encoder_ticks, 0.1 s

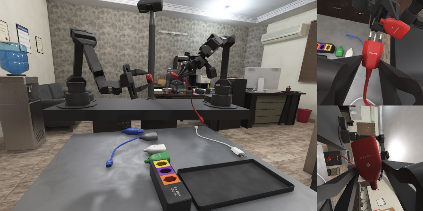R joints 36 28 111 112 87 -64, 314 -49 285, -30 93 21, -15 -26 95, 42. L joints 40 6 100 44 51 108, 353 84 295, 0 -70 -71, -100 0 0, 31. Camera 994 -90 296, -97 13 -20, 12 99 3
2461,2362,3312,3320,3039,1316,42,2499,2119,3180,2548,2632,3278,31

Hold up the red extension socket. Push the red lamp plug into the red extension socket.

2478,2395,3328,3408,3106,1080,32,2499,2119,3180,2548,2632,3279,21
